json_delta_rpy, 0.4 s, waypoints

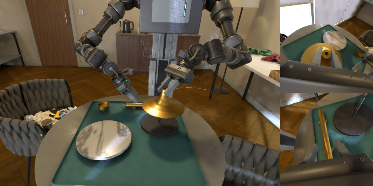R 411 -176 818, -2 64 -77, 100 4 0, 60. L 597 -53 957, 52 -63 -57, -77 -63 -1, 27. Base. Camera 1194 -124 1250, -89 -4 -46, -5 100 2

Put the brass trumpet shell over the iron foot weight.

{"right": {"position": {"x": -0.1, "y": 0.1, "z": 0.1}}, "left": {"position": {"x": -53.5, "y": -3.9, "z": -8.3}, "rotation": {"roll": -0.4, "pitch": 0.3, "yaw": -2.8}, "grip": 0.17}, "base": {"forward": 0.1, "left": 0.0, "turn_left": 0.0}}
